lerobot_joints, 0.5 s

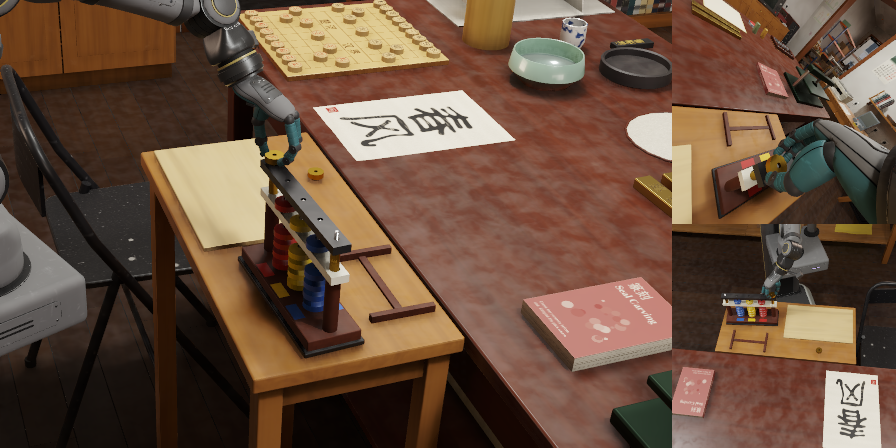R joints 16 3 3 109 -40 56 82, 440 -179 188, 0 0 -100, 25 -97 0, 20, tips 13 23 104, 20 55 105, 5 56 106. Torso joints 462. Base. Camera -472 -1236 944, 60 60 -53, 74 -67 6
{"j1.pos": 15.8, "j2.pos": 3.3, "j3.pos": 2.5, "j4.pos": 108.8, "j5.pos": -40.0, "j6.pos": 55.7, "j7.pos": 81.6, "grip.pos": 25, "thumb_x.pos": 12.8, "thumb_y.pos": 22.7, "thumb_z.pos": 104.4, "index_x.pos": 20.2, "index_y.pos": 54.8, "index_z.pos": 105.1, "middle_x.pos": 5.0, "middle_y.pos": 56.2, "middle_z.pos": 105.8, "t1.pos": 461.8, "forward.pos": 0.0, "left.pos": 0.0, "turn_left.pos": 0.0}

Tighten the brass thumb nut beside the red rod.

{"j1.pos": 14.5, "j2.pos": 20.8, "j3.pos": 4.4, "j4.pos": 86.5, "j5.pos": -35.7, "j6.pos": 88.4, "j7.pos": 117.7, "grip.pos": 6, "thumb_x.pos": 14.0, "thumb_y.pos": 34.7, "thumb_z.pos": 101.3, "index_x.pos": 19.1, "index_y.pos": 48.5, "index_z.pos": 103.3, "middle_x.pos": 4.8, "middle_y.pos": 48.9, "middle_z.pos": 103.3, "t1.pos": 461.7, "forward.pos": 0.0, "left.pos": 0.2, "turn_left.pos": 0.0}
